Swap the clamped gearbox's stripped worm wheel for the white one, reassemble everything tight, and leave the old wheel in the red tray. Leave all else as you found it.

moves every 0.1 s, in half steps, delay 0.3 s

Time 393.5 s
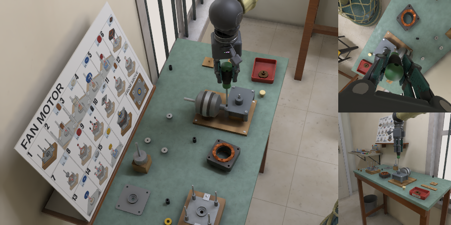C553 R516753473501600500400501491031e598699561

R502498500500400500500e500508500
R500498500500400500500e498504498
R500500498500400500500e500504500
R500500498500400500500e500506500
R502500500500398500500
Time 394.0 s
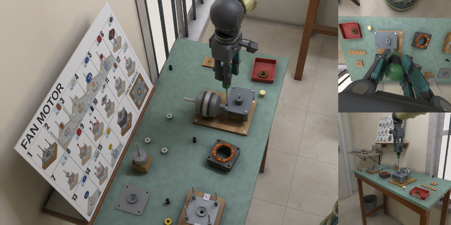C553 R517753473500600501449501414031e597700562

R500500502500400500500e502504502
R500498502500398500500e502508502
R500500500500398500500e500508500
R500498500500400500500e502506502
R500498500498400500500
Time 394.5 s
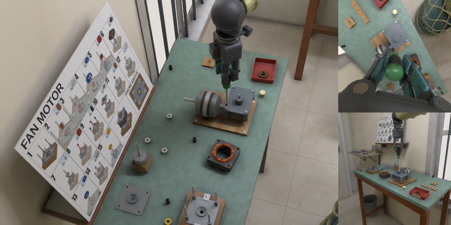C553 R517753474499600501541501409031e598701562

R500500500498400500500e504506504
R498498500500400500500e500508500
R498500500500398500500e498508498
R500500500500398500500
R500496500500398502500e502504502
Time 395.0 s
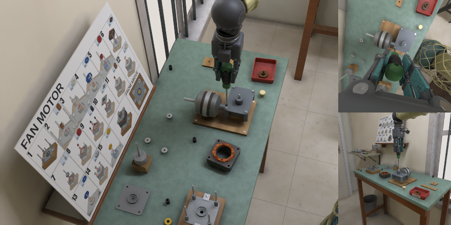C553 R517753474498600499598502480031e599703563

R500500498500400500500
R498502498500400500500e498506498
R498502498500398500500e498510500
R500506498500418500500
R500508500500458500500
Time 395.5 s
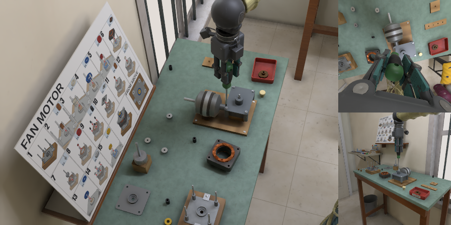C553 R516753474498600499573502568031e599704563

R502514498
hold
hold
R500500500
R500494498500500498500
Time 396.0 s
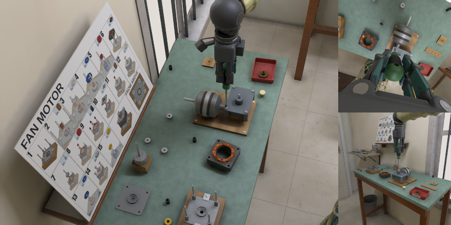C553 R516754474499600499525502597031e598705562

hold
R500496498500500500500
R502504500e502512502
R502510500
R500510500
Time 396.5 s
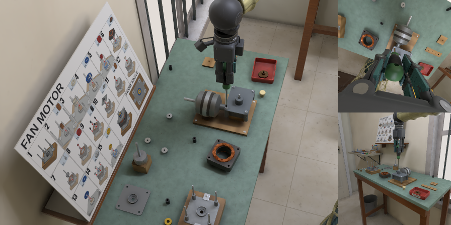C553 R516753474500600499525501597031e598704562

hold
hold
hold
R500502500500542500500
R500504502500584500500
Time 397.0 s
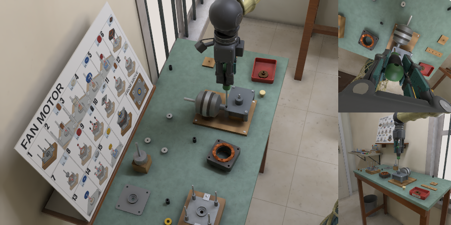C553 R516755474500600498525502597031e598706562

R500504502500602500500
R500504500502602500500
R500504500502602500500e500522502
R500504500502602500500
R502504500502602500500e500506500
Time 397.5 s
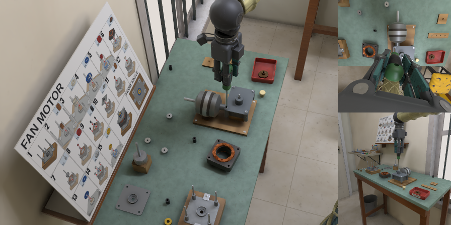C553 R516755474499600498568502573031e599703563

R502504498500600500500e502502502
R502504498502602500500e500500500
R500504498500602500500e500494500
R500504498500600500500e500498500
R498504498500600500500e498496498
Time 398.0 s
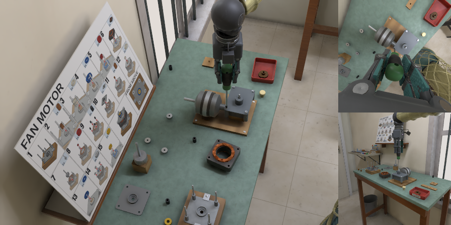C553 R517755474498600499599502487031e599705563

R498504498502602500500e496498496
R500504498502600500500
R500504500502602502500e498496498
R500504500502602502500e498498498
R498504500502602500500e498498500
